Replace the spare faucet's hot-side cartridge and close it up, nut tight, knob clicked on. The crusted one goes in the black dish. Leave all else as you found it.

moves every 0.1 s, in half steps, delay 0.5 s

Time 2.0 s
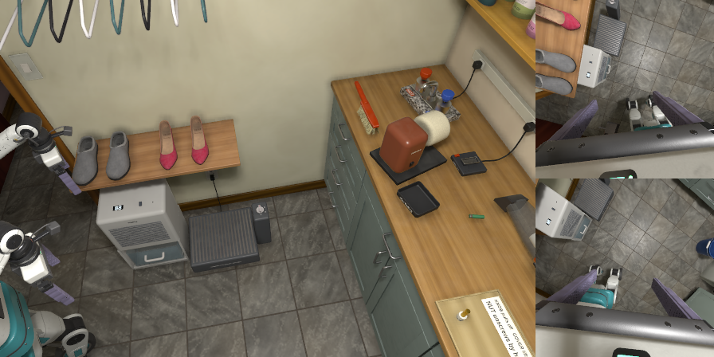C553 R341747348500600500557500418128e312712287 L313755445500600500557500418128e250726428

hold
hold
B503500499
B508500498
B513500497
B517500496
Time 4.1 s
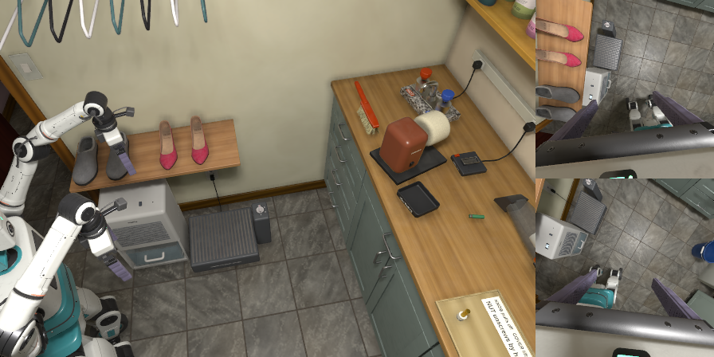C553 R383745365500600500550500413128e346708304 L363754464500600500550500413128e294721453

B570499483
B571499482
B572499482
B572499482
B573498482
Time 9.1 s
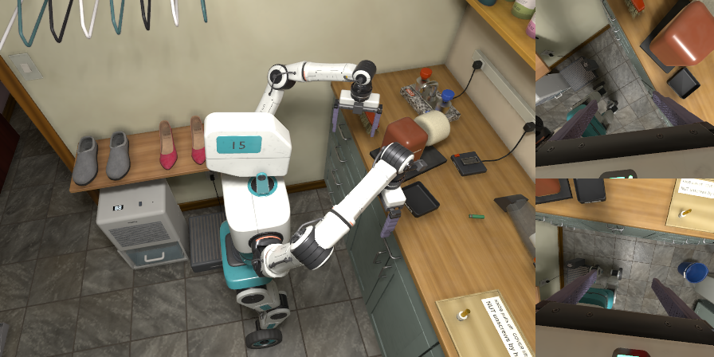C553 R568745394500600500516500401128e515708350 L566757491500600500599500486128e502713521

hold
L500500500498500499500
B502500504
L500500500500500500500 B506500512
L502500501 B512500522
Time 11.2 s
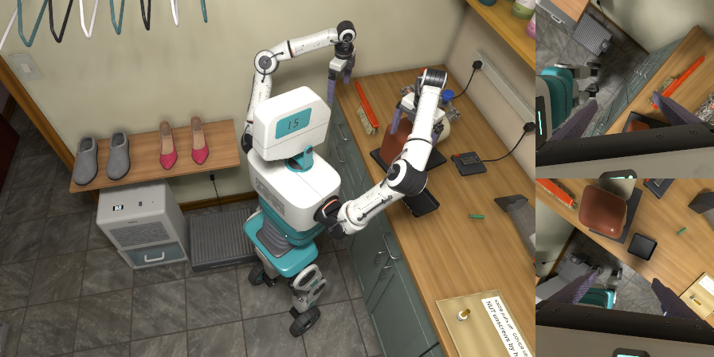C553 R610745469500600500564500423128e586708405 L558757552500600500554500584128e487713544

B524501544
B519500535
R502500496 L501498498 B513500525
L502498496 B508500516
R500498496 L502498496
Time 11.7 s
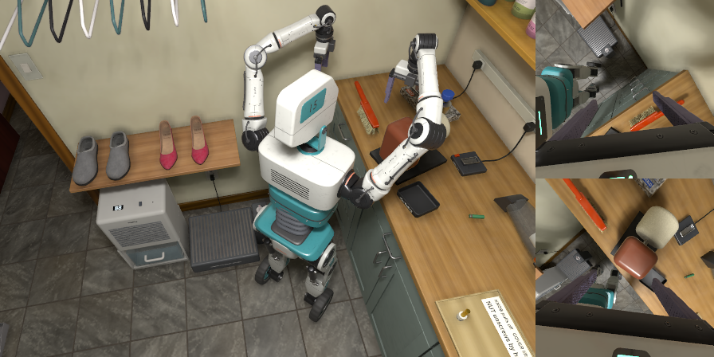C553 R614745512500600500582500443128e608708444 L542757578500600500530500595128e476713552

B501500501
L501500498 B501500501
B502500504
B503500506
B504500507
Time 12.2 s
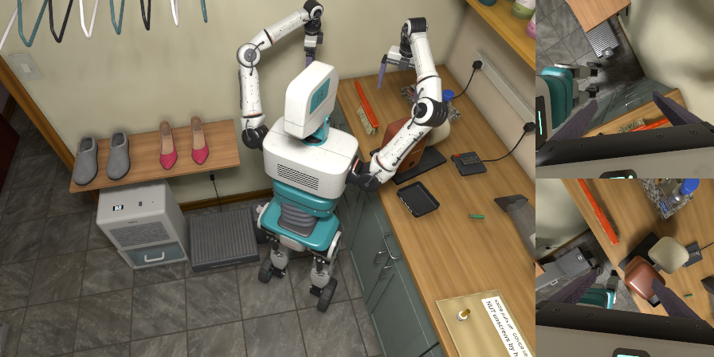C553 R612746532500600499589500454128e615708463 L533757589500600500518500598128e470713554

B505500508
B505500509
B506500510
B506500512
B507500513
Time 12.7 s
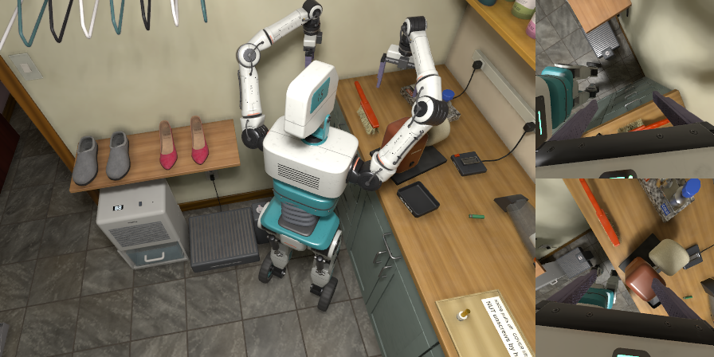C553 R612745534500600500589500455128e615708465 L532757589500600500517500599128e470713554

B507500514
B508500514
B508500515
B509500516
B509501517
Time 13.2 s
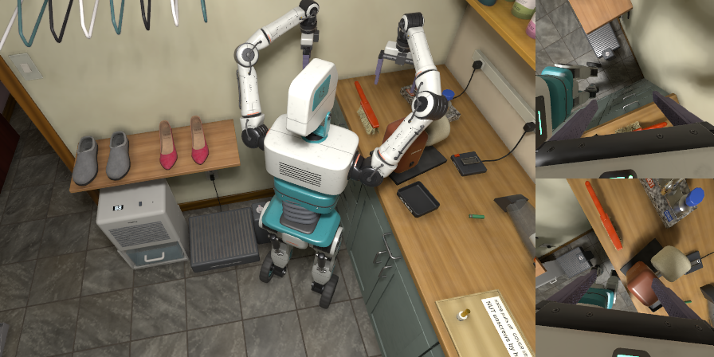C553 R611745540500600500591500458128e617708471 L529757592500600500513500599128e468713555

B509501517
B509500517
B509500517
B509500517
B509500517
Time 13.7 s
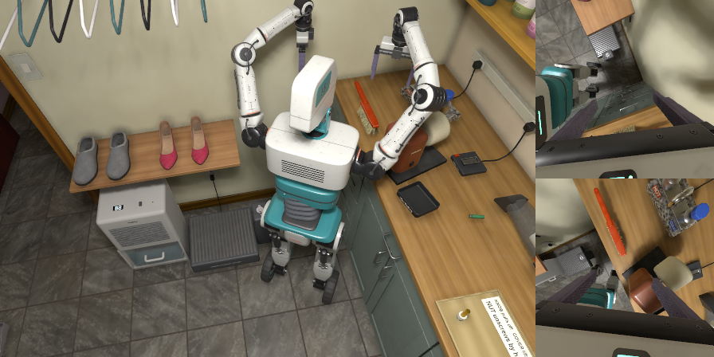C553 R609745549500600500593500463128e619708481 L524757596500600500508500600128e465713556

B509500517
B509500516
B509500516
B509500515
B508500514
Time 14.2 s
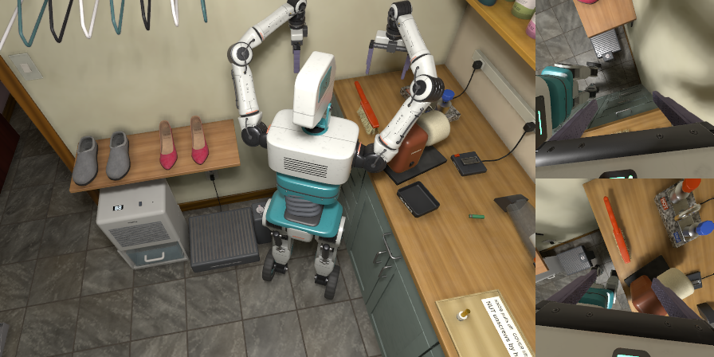C553 R606745559500600500595500470128e620708492 L518757601500600500501500600128e462713557

B507500513
B506500513
B506500512
B506500510
B505500508
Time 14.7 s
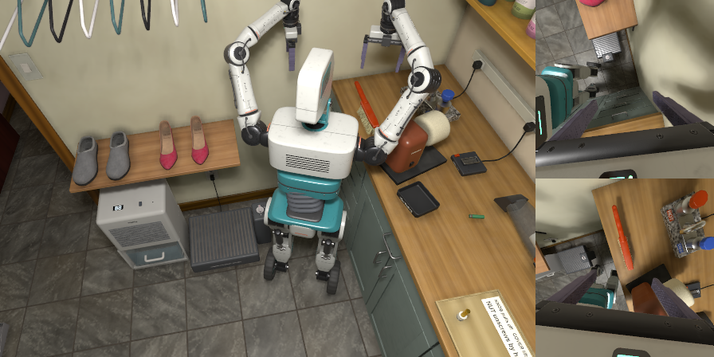C553 R602745569500600500597500476128e621708502 L512757605500600500495500600128e459713557

B504500507
B503500506
B502500505
B502500504
hold
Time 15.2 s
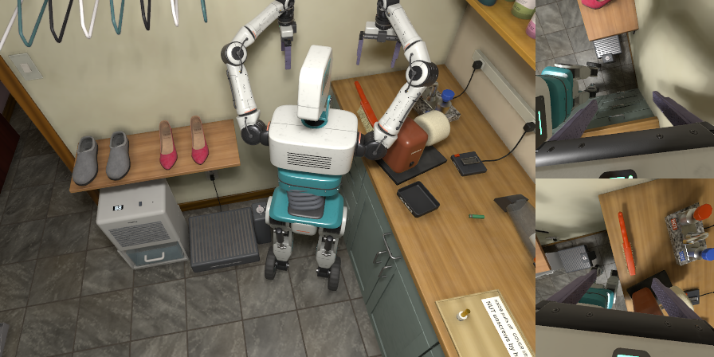C553 R599745576500600500598500480128e621708510 L507757608500600500490500599128e456713558

hold
hold
hold
hold
hold
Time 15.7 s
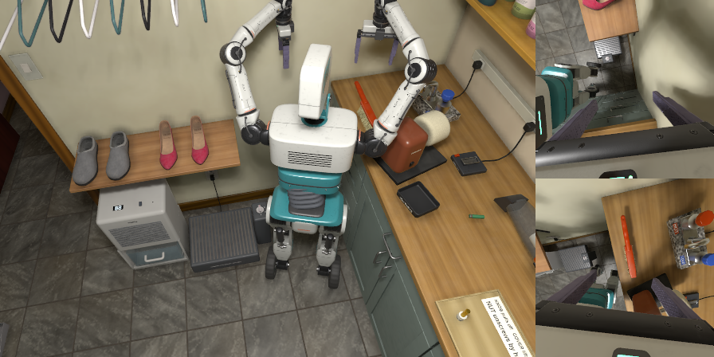C553 R597745579500600500598500482128e621708514 L505757609500600500488500599128e455713558

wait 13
B500500497
B500500492
B500500485
B500500478
B500500472
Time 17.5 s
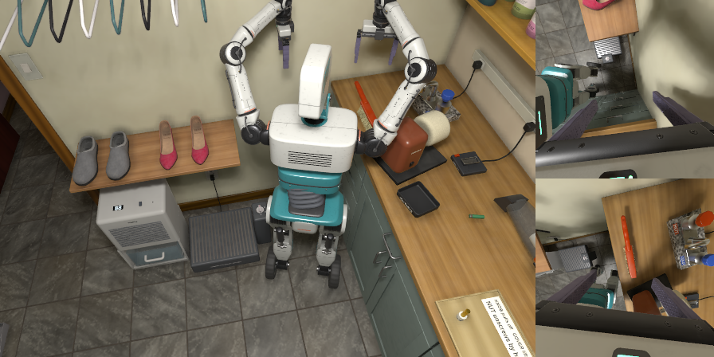C553 R597745579500600500598500483128e621708514 L505757609500600500488500599128e455713558

B500500466
R501500498 L502500501 B500500460
B500500454
L503500499 B500500449
B500500445
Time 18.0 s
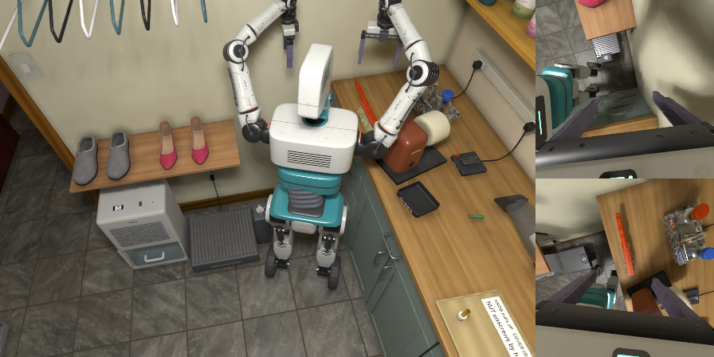C553 R602745575500600500597500477128e621708510 L511757610500600500493500600128e458713561

B500500440
R501500498 B500500435
B500500431
B500500428
B500500425
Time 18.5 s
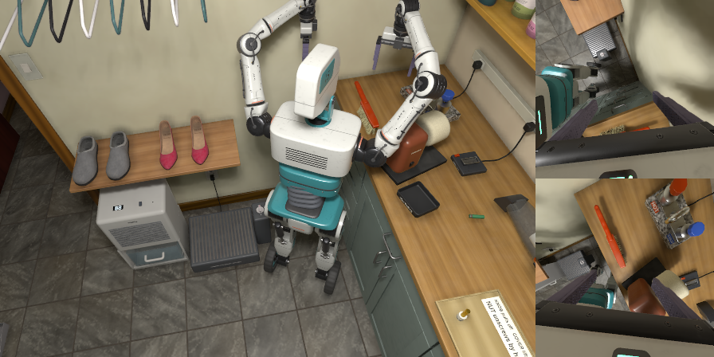C553 R615745561500600500592500461128e623708494 L532757611500600500511500599128e470713571

B500500423
B500500421
L501500498 B500500419
B500500418
B500500418
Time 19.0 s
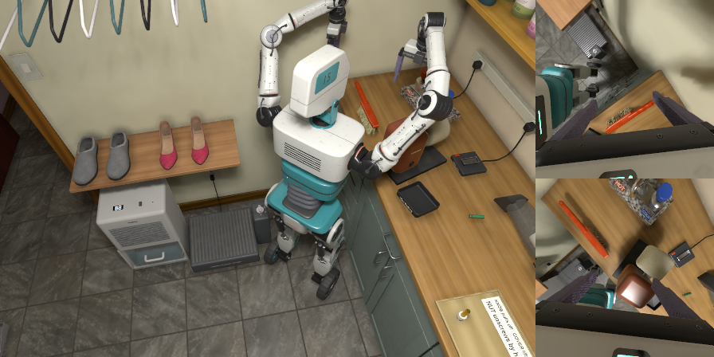C553 R630745536500600500578500438128e621708470 L563757606500600500536500593128e492713584

B500500418
B500500418
B500500419
B500500421
B500500423
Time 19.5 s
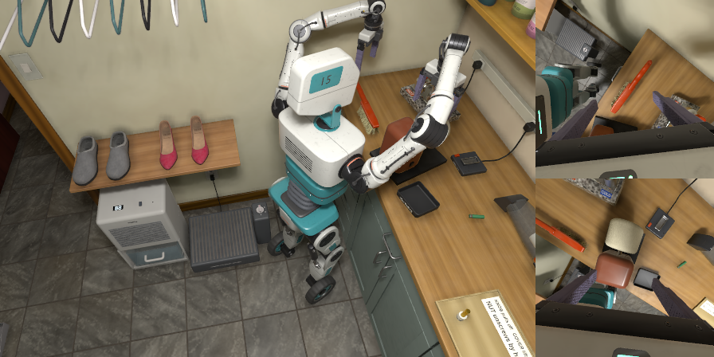C553 R638745502500600500555500417128e609708443 L596757590500600500563500577128e522713590

B500500426
B500500429
B500500432
B500500436
B500500441
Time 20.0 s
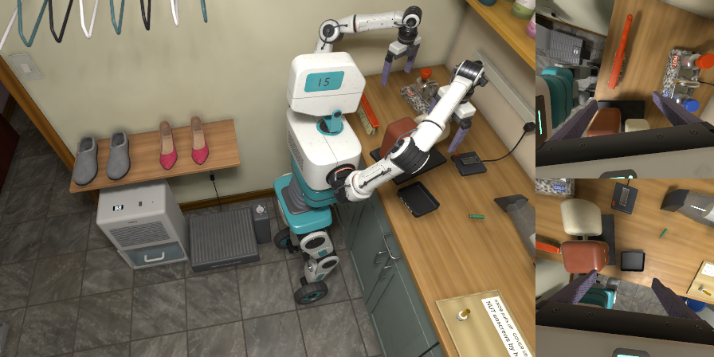C553 R636745468500600500527500404128e589708420 L623757564500600500584500554128e553713587

B500500445
L501500503 B500500450
R502500501 B500500456
B500500462
L499500502 B500500467
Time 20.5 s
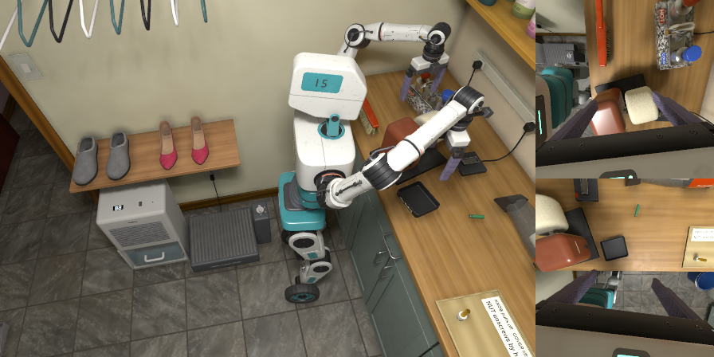C553 R625745440500600500500500400128e567708407 L639757537500600500595500530128e577713577

B500500473
B500500479
B500500486
R501500503 L501500503 B500500493
hold
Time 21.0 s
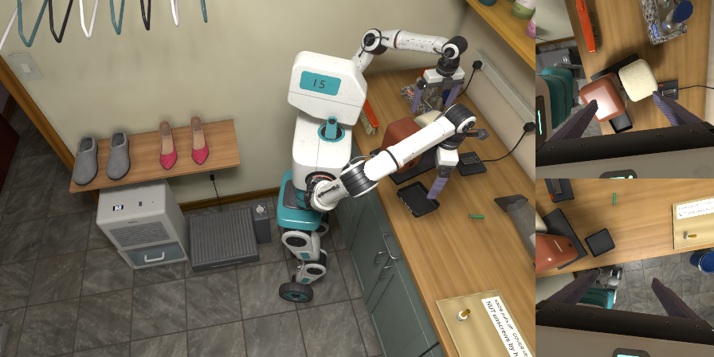C553 R615745424500600500483500401128e551708401 L645757517500600500599500513128e592713567

hold
hold
hold
L503502511500498500460
L507506526500494500460
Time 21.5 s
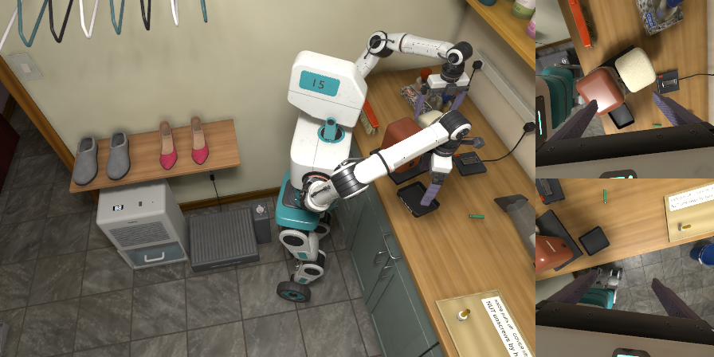C553 R610745419500600500477500403128e544708400 L646757510500600500600500507128e597713563

L514514548500490500460
L518518565500488500500e508522551
L522522581500486500463e507528560
L525524591500486500500e500526561
L525524596502486501500
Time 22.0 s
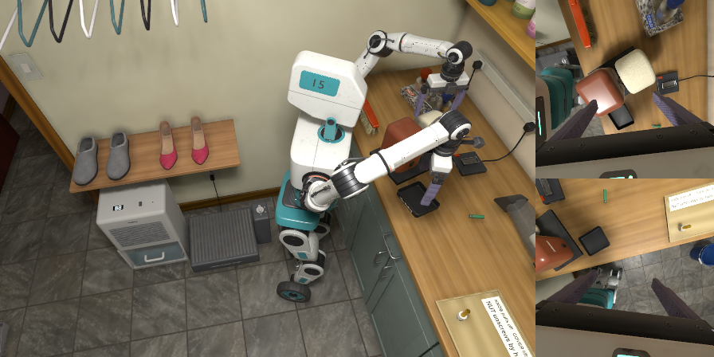C553 R611745420500600500477500403128e545708400 L646757512500600500600500508128e597713563

L525524596502486501500e504536558
L528526595500486500500
L528526595500486500500
L526526594502488501500
L526526594502488501500
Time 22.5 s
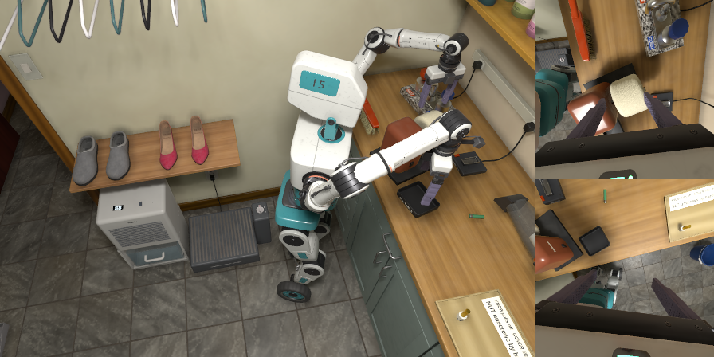C553 R611745420500600500477500403128e545708400 L652763533500600500598500520088e598719578

L528526595501486498500
L528526595501486498500
L526526594503486499500
L526526594502486501500
L527526592500486500500
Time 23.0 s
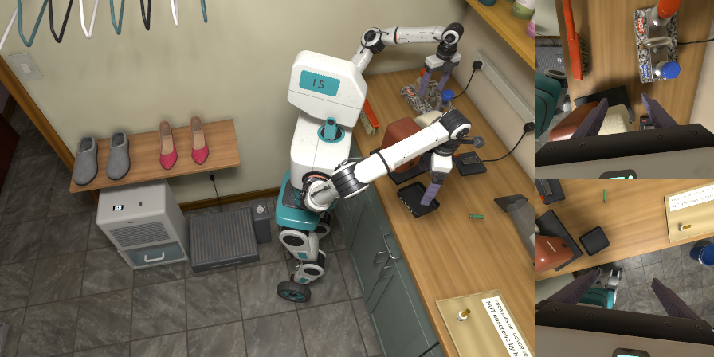C553 R611745420500600500477500403128e545708400 L659770560499600500594501533078e598728592

L528526595501486498500
L528528595503488499500
L527526592503488499500
L526524585503486499500
L523524577503486499500
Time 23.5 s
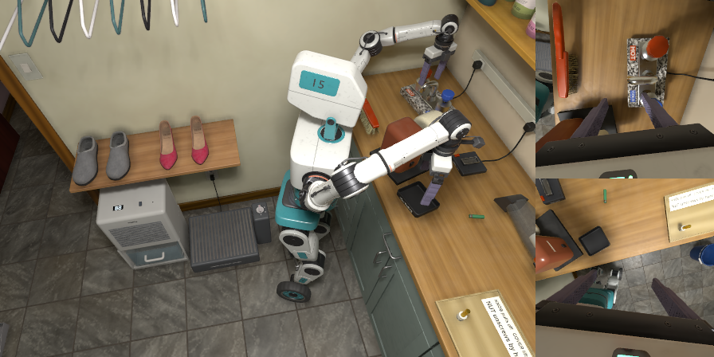C553 R611745420500600500477500403128e545708400 L667777586499600499589501546078e598736599

L518524557501490498500
L512520533501494498500
L508514515
L503510504
L503506499
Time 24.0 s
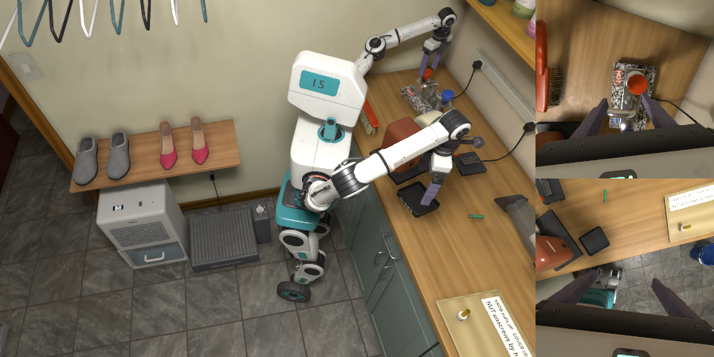C553 R611745420500600500477500403128e545708400 L673785612499600500582501557078e603742598

L502502501500498500500
L500502500
hold
hold
L506504505500502500500
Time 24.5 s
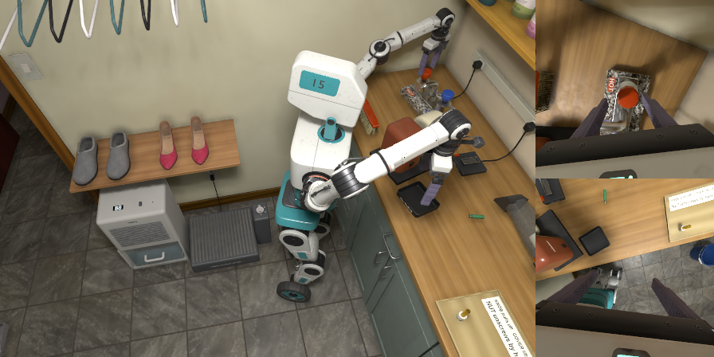C553 R611745420500600500477500403128e545708400 L675789618500600500580500560078e608745596

L510512507500504500500
L507526504500504500500e502520510
L504536502500504500500e490524524
L501532503500504500500
L500522500500504500500
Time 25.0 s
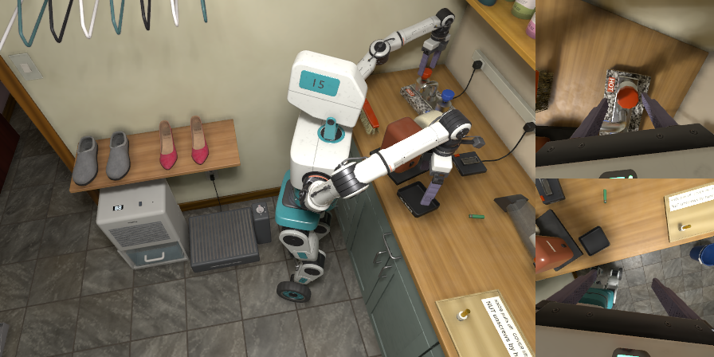C553 R610745420500600500477500403128e545708400 L676790619500600500580500560078e608745596

L501512498
hold
hold
L498500499500500500460
L498500499500500500460
